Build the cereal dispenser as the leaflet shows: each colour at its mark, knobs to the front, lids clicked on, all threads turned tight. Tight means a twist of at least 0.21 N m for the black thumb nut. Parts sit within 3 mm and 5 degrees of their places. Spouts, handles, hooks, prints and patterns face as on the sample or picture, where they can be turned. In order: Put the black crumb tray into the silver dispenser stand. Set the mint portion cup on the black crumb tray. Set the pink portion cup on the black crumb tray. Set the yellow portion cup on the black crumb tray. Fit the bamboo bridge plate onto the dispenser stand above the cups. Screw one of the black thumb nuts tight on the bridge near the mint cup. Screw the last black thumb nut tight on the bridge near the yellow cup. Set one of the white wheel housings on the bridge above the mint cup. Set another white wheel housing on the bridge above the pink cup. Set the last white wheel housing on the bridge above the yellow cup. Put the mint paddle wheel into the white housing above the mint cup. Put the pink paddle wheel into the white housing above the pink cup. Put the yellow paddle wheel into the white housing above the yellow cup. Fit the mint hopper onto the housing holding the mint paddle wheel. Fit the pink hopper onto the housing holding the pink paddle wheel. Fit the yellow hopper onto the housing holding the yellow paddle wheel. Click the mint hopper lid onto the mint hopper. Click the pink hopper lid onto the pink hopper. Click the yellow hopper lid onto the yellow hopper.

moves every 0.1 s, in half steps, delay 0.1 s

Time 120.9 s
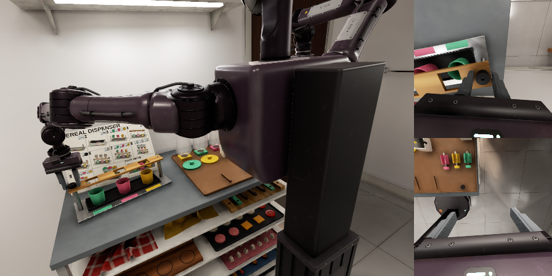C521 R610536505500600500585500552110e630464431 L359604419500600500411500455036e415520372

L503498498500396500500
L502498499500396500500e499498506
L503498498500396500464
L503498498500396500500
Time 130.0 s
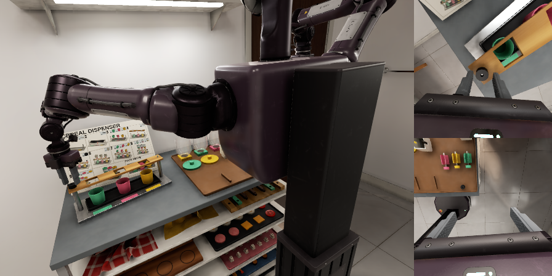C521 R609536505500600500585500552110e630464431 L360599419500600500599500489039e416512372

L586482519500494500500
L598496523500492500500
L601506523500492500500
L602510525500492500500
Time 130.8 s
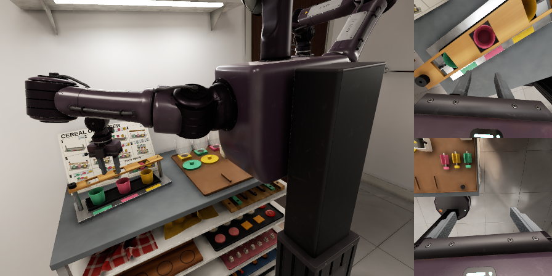C521 R610536505500600500586500552110e630464431 L399598429499600500600501500046e415511359

L602512525502490499500
L601512523500490500500e503492538
L599512524499488498500
L600512526500488497500
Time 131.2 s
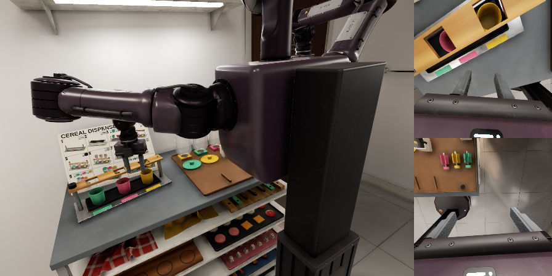C521 R610536505500600500585500552110e630464431 L421601435499600500600501508046e415511364

L599514524502488499500
L599512524500488500500
L598512523500490500500e515494568
L599512524500490500500
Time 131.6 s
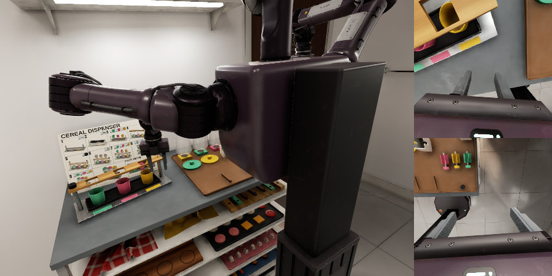C521 R610536505500600500585500552110e630464431 L443604441500600500599500517046e417511376

L599514524500488500500
L599514524502488499500
L599512524502488499500
L599512524500490500500e548494584
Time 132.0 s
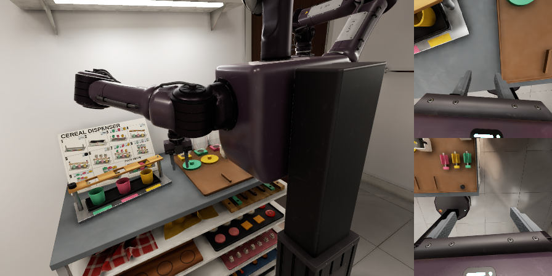C521 R610536505500600500586500552110e630464431 L465607446499600500597501525046e422512392

L598512523500490500500e557484582
L596512524502490499500e560498575
L598512523502490499500e562512571
L598512523500490500500e568518570
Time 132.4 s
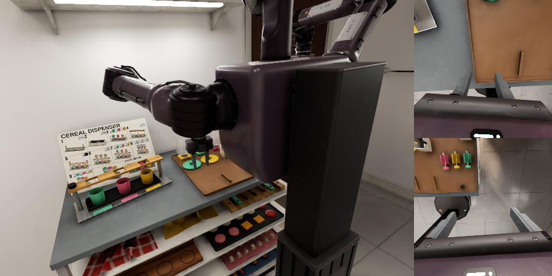C521 R610536505500600500586500552110e630464431 L487610452499600500594501533046e434511410

L598512526500490500500e574518565
L599514524502490499500
L598512523502492499500
L595514522500494500500
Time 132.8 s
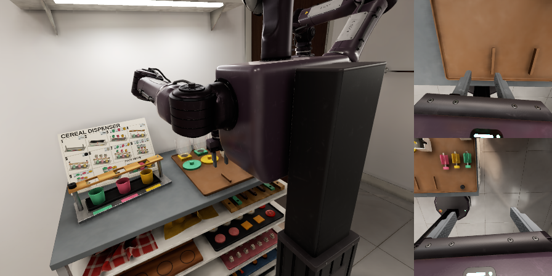C521 R610536505500600500585500552110e630464431 L509613458499600500592501540046e450515425

L595518522500494500500e591512540
L587526521502494499500e589514531
L573530519502494499500
L544530510
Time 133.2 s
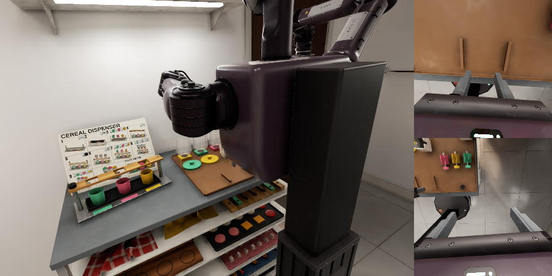C521 R610536505500600500586500552110e630464431 L530617463499600500590501544046e470519433

L520524503
L504514499
hold
hold
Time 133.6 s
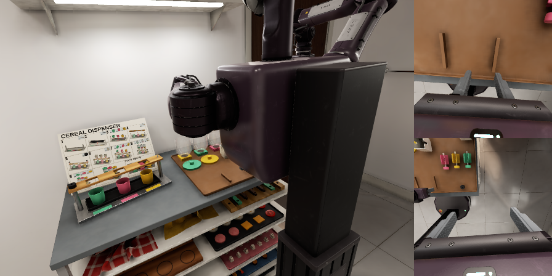C521 R610536505500600500586500552110e630464431 L536623465500600500589501546046e476523435

hold
hold
hold
L498498497
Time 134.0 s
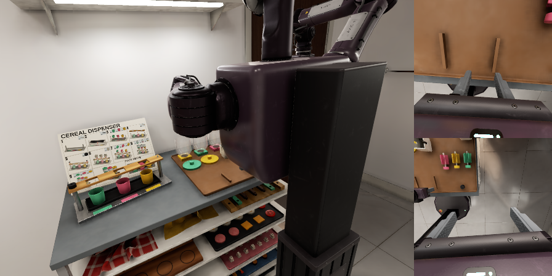C521 R610536505500600500585500552110e630464431 L536623465500600500589500546046e476523435

L495498496
hold
hold
hold
B500498500
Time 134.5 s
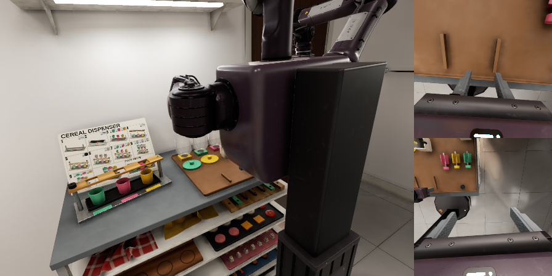C521 R610536505500600500585500552110e630464431 L536623465500600500589500546046e476523435

B500490500
B500479500
B500469500
B500461499
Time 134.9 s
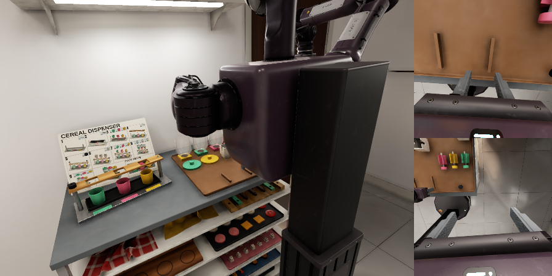C521 R614535507500600500585499552110e634464433 L540623467500600500589500546046e480523437

L506500501 B500455499
B500451500
B500449500
B500451500
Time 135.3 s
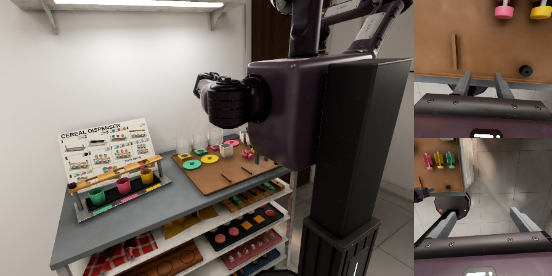C521 R634536518500600500586500552110e651464441 L560623477500600500589500546046e497523446

B500455500
B500461500
B500469499
B500478499
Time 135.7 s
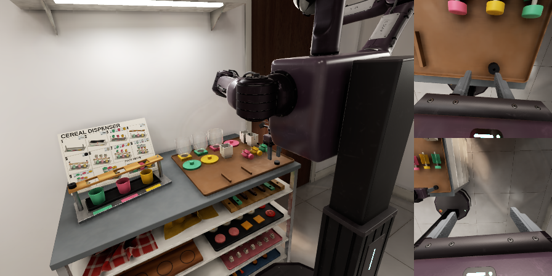C521 R651536526500600500586500552110e668464451 L577623486500600500589501546046e514523455

B500488500
hold
hold
hold
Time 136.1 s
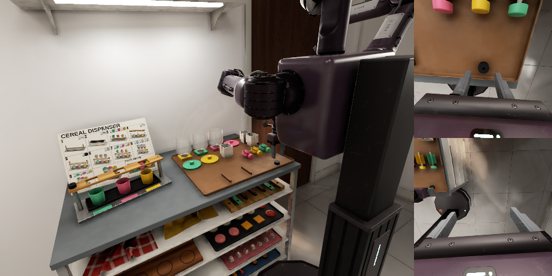C521 R655536528500600500586500552110e674464453 L580623488500600500589500545046e520523458

hold
hold
hold
hold
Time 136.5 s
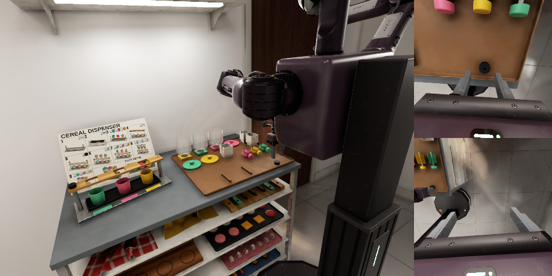C521 R655536528500600500586500552110e674464453 L580623488500600500589500545046e520523458

hold
hold
hold
L500506500
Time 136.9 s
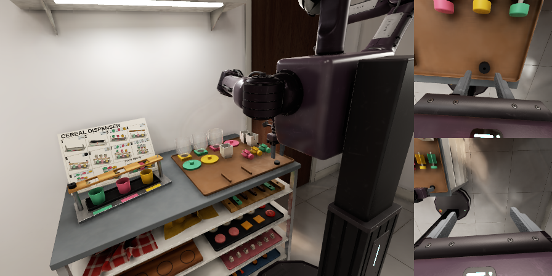C521 R654536528500600500586500552110e674464453 L580623488500600500589500546046e520523458

L501514502
L501518502
L500516500
L499510498
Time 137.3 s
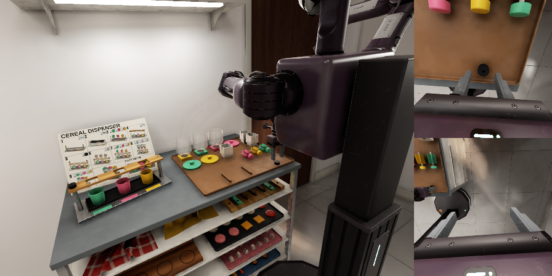C521 R655536528500600500586500552110e674464453 L581626489500600500589500546046e521524458

hold
hold
hold
L499510498
L499522498
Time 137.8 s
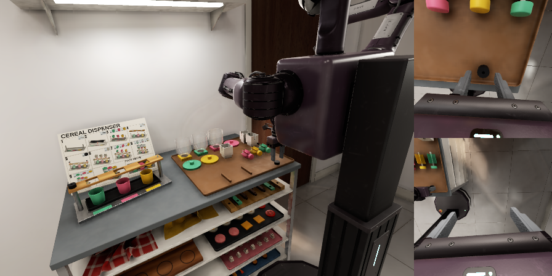C521 R655536528500600500586500552110e674464453 L581627489500600500589500545046e522525458

L500526497
L500524497
L499514498502500499500
hold
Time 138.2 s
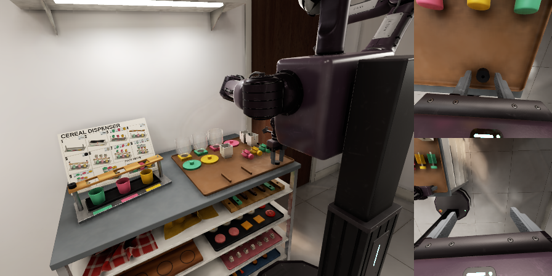C521 R655536528500600500586500552110e674464453 L581632489500600500589500546046e523528458

hold
L500498497500500500475
hold
hold
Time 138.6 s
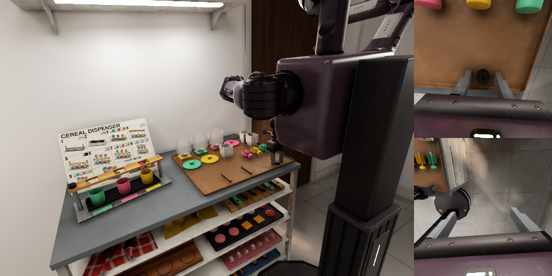C521 R654536528500600500586500552110e674464453 L581633489500600500589500545046e523529458

hold
hold
hold
hold
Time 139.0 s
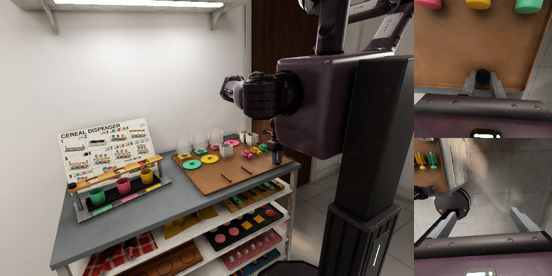C521 R655536528500600500586500552110e674464453 L581633489500600500589500545027e523529458

L498500497500500500494
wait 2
L499486498
L496472498
L482456496500498500500
L463448493500496500500
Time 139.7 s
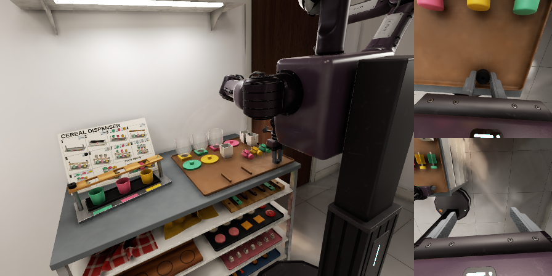C521 R655536528500600500586500552110e674464453 L580630489500600500589500545027e522527458

L436450490500494500500
L412458487500494500500
L401468486500492500500
L399474487499492498500e424472464
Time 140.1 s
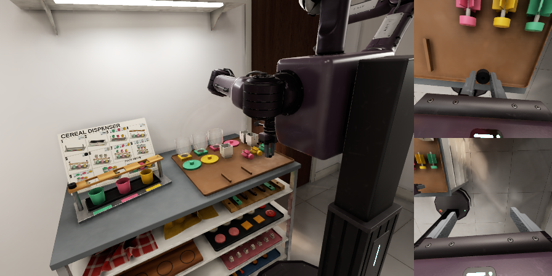C521 R655536528500600500586500552110e674464453 L567620488500600501587500549027e508520455

L399478487500492500500
L398480485500492500500
L398480485500492500500
L398480485500490500500
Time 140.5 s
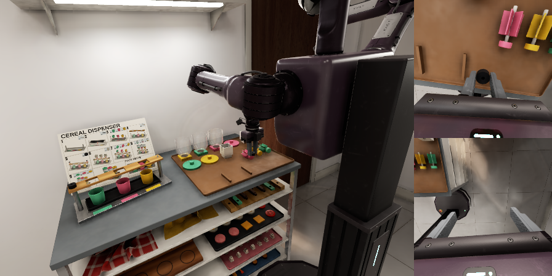C521 R655536528500600500586500552110e674464453 L545615485501600500584499554027e490515445

L398480485498490501500
L398480485498490501500
L399480487500490500500e457482444
L399480487500490500500
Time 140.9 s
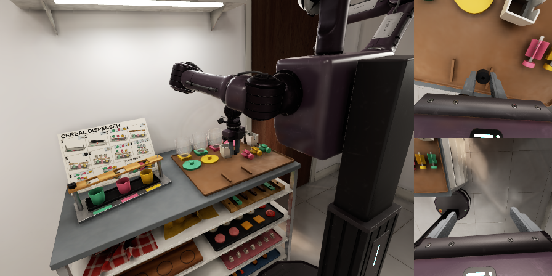C521 R654536528500600500586500552110e674464453 L522611482501600500580500560027e477512432

L398480485500490500500
L396480486501490502500
L396480486501490502500
L399480487500490500500
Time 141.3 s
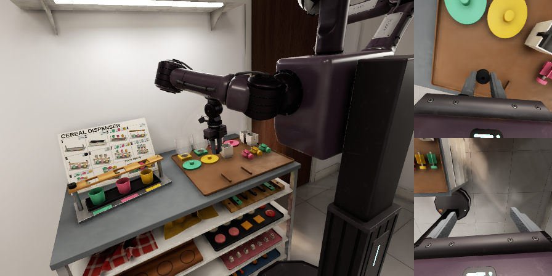C521 R655536528500600500586500552110e674464453 L500607480500600500575499566027e468509419

L399480487500490500500
L399480487498490501500e491490470
L398480485498490501500e494490475
L399480487501490502500e495494479
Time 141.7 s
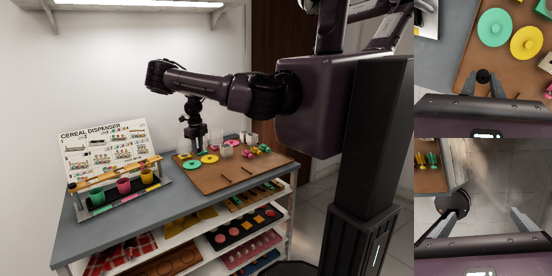C521 R654536528500600500586500552110e674464453 L477603478501600500570500572027e464508409

L399480487501492502500
L399480487500492500500
L398482485500492500500
L399484487501494502500
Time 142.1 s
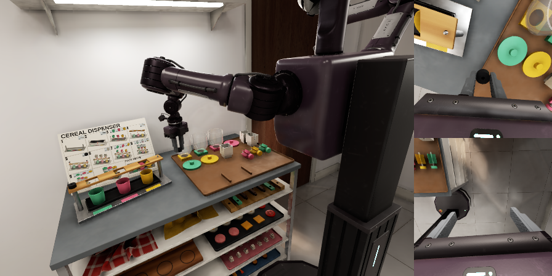C521 R654536528500600500586500552110e674464453 L455598475501600500565499576027e463507405

L407494488500494503500
L420506489
L447514492500498500500
L475518496
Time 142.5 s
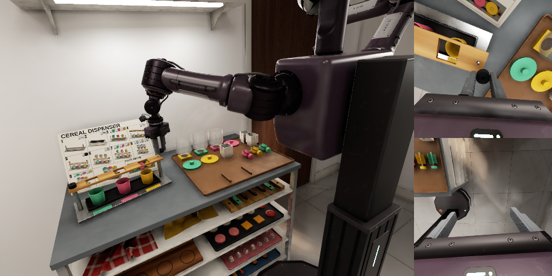C521 R654536528500600500586500552110e674464453 L434597473500600500561500579027e464508407

L493512497
hold
hold
hold
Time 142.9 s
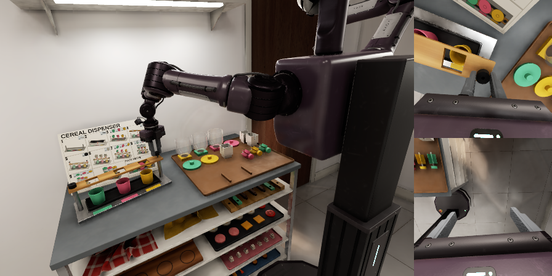C521 R654536528500600500586500552110e674464453 L430600473501600500561500579027e464510409

hold
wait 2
L504498499
hold
hold
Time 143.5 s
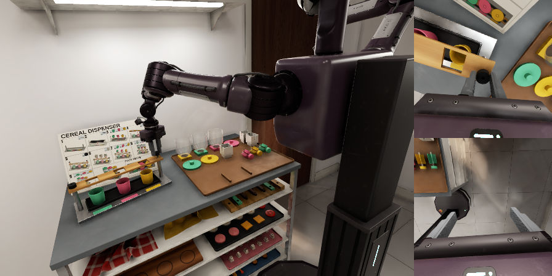C521 R654536528500600500586500552110e674464453 L431600473501600500561500579027e464510409

hold
L502502499
L503504500
L501506502
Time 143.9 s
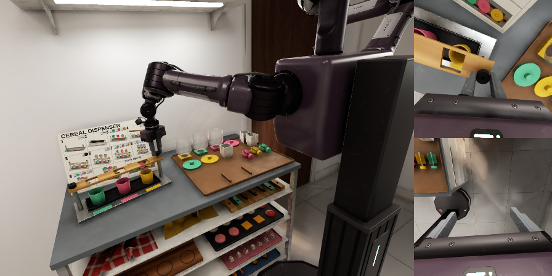C521 R654536528500600500586500552110e674464453 L431601473501600500561500579027e464510409

L500506500
L500504497
L499500496
L501500494
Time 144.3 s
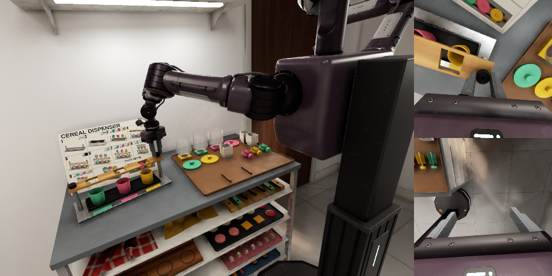C521 R654536528500600500586500552110e674464453 L431602473501600500561500579027e464511410

L504500495
hold
L503498498
L504498499
L503500500
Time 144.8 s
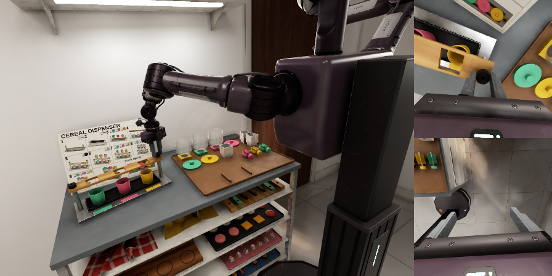C521 R654536528500600500586500552110e674464453 L431602473500600500561500579027e464511409

hold
L500500500
L499502498
L502506496
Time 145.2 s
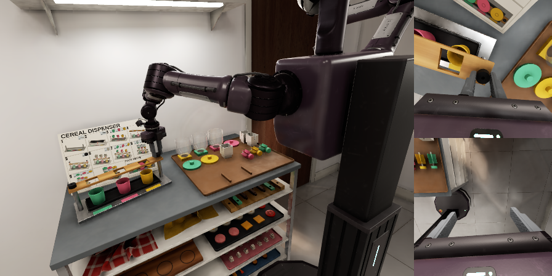C521 R654536528500600500586500552110e674464453 L431602473501600500561500579027e464511410

hold
hold
L502504496500544500490
L502504496500590500500
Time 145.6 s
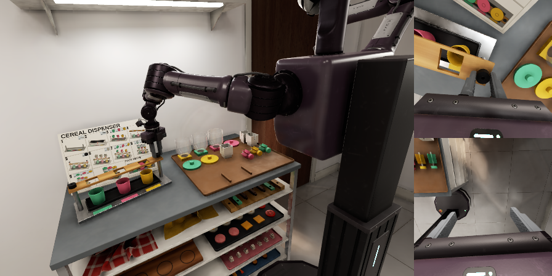C521 R654536528500600500586500552110e674464453 L431603473500600500561500579027e464511409

L502504496500606500500e502502506
L502504496500608500500
L502504496500608500500e501504504
L503502498500608500500e500510503
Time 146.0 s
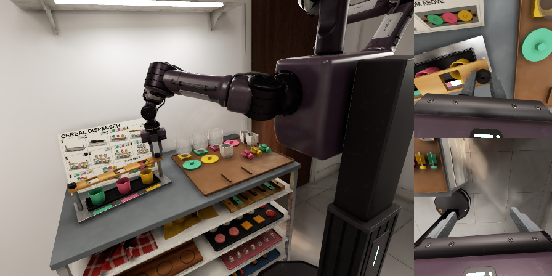C521 R654536528500600500586500552110e674464454 L431603473500600500598500518027e464510410

L503502498502606499500
L503502498502608499510
L503502498500608500509
L503502498500600500500e504496509
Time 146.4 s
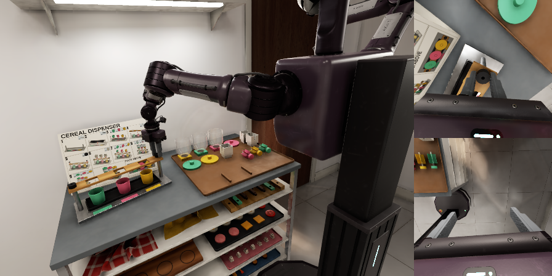C521 R654536528500600500586500552110e674464453 L431603473500600500581500442027e464509410

L503502498500564500500
hold
hold
L500498497502500499500
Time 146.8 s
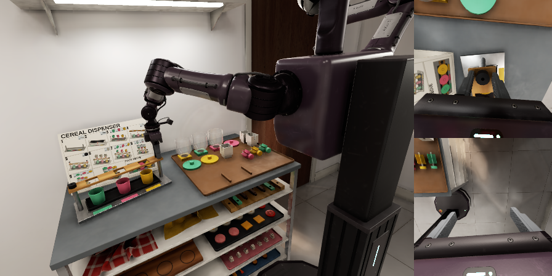C521 R654536528500600500586500552110e674464453 L431603473500600500545500411036e465508410

hold
hold
hold
L503500498500456500500
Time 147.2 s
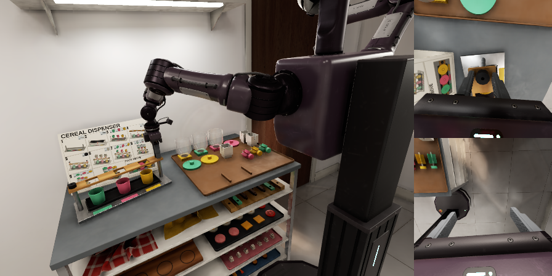C521 R654536528500600500586500552110e674464453 L431603473501600500545500411036e465508410

L503500498500410500500
L499498496498394501500
L499498496500394500500
L502498499500394500500
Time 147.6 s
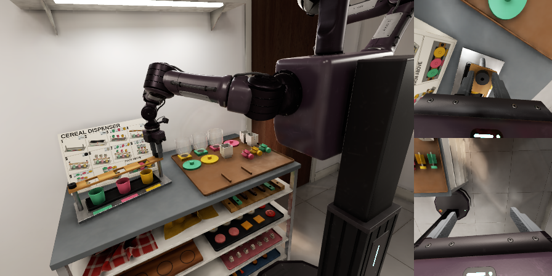C521 R654536528500600500586500552110e674464453 L431603473500600500584500446036e464511409

L502500499500394500500
L502500499500394500500
L502498496500394500500
L502498496500394500500e502502506
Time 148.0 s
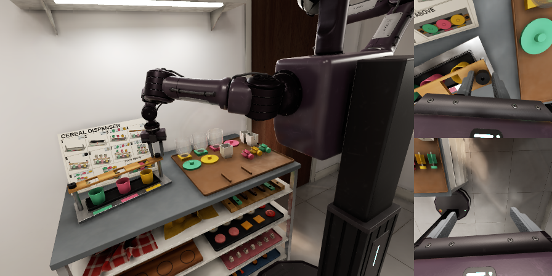C521 R654536528500600500586500552110e674464453 L431603473500600500597500523036e463515408

L500498497500394500500
L502498499500394500500e503498508
L503500498500394500500
L502498499500394500500e504500512
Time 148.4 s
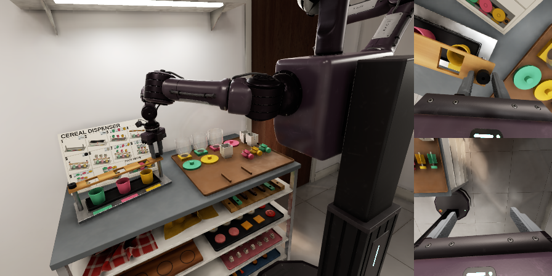C521 R654536528500600500586500552110e674464453 L431603473500600500550500586036e463516408

L500498497500394500500
L502498499500394500500e502504506
L502500496500392500500e502502506
L502498499500392500500e503498508
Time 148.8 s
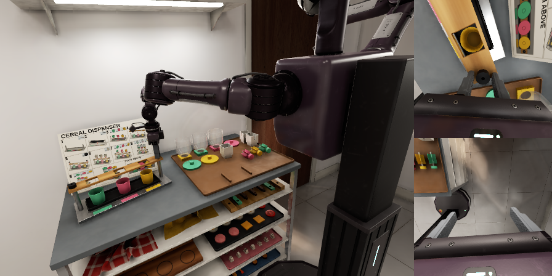C521 R654536528500600500586500552110e674464453 L431603473500600500472500596036e463516408

L502498499500394500500e503498508
L503498498500394500500
L502498496500394500500e502502506
L500500497499394498500
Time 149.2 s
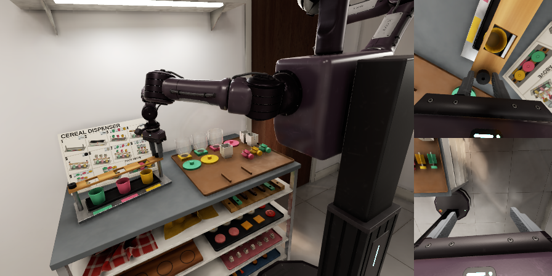C521 R654536528500600500586500552110e674464453 L431603473500600500411500546036e463516408

L502498499500394500500e505498514
L502500496500394500500
L502496499500394500500e503498508
L500498497500392500500
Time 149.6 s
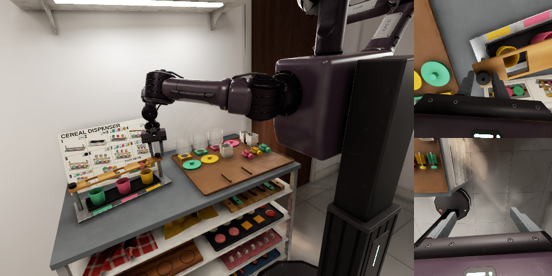C521 R654536528500600500586500552110e674464453 L431603473500600500405500468036e463516408

L502498499500394500464e503498508
L502500496500394500500
L502498499500400500500
L500500497500438500500
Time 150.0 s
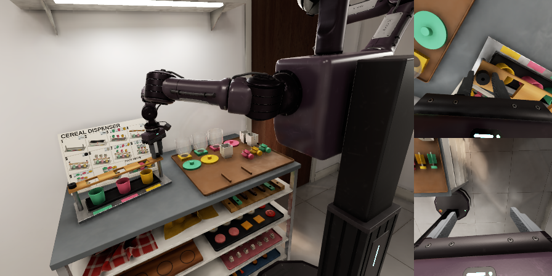C521 R654536528500600500586500552110e674464453 L431603473500600500458500409032e463516409

hold
L500500497502496499500
hold
hold
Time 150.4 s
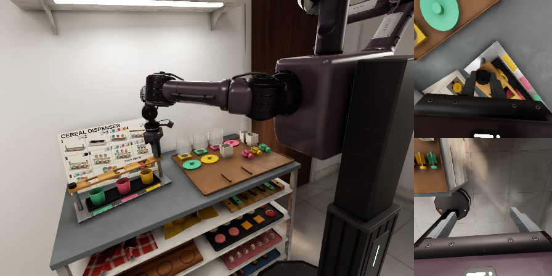C521 R654536528500600500586500552110e674464453 L431603473500600500485500401027e463518408

hold
L500500497500546500500
L500500497501590502500e504484505
L500500497501604502500
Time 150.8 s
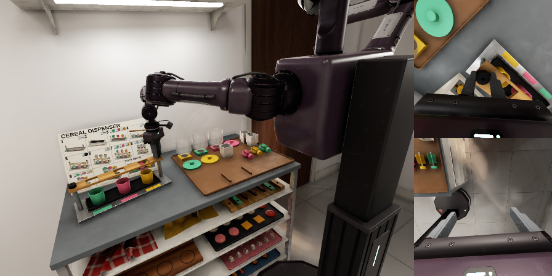C521 R654536528500600500586500552110e674464453 L431603473500600500462500407027e463517409

L500500497500604500500
L500500497500604500500
L502500499500604500500e507482510
L502500499500604500500
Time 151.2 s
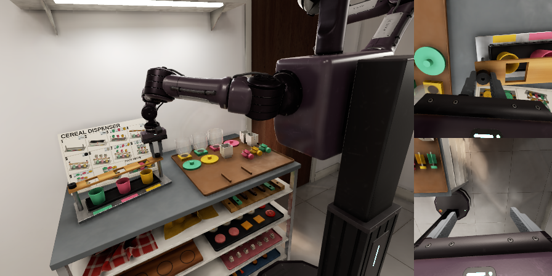C521 R654536528500600500586500552110e674464453 L431603473500600500408500462027e463514409

L502500499500606500500
L503500498500606500500
L503500498502604499500e502500506
L503500498500604500500
